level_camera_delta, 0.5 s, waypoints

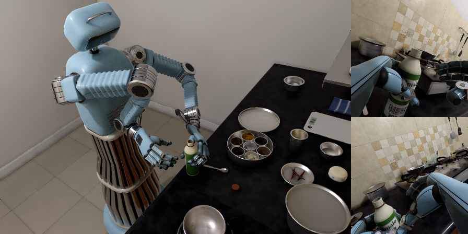R -90 740 751, 86 49 13, 20 -10 -97, 93, tips 16 34 127, 25 144 128, 6 144 127, -11 145 122, -28 147 106. L -28 800 761, -66 48 -58, -59 16 80, 40, tips 16 -62 128, 25 -116 128, 7 -121 128, -11 -126 123, -28 -120 106. Camera 1730, -6 60 79, 100 10 0

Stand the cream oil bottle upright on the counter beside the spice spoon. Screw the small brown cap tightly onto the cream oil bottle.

R499500500499500501501t500500499i500500499m500500500r500500500l500500500 L500501500500500500503t500503500i500498500m500498500r500497500l500498500
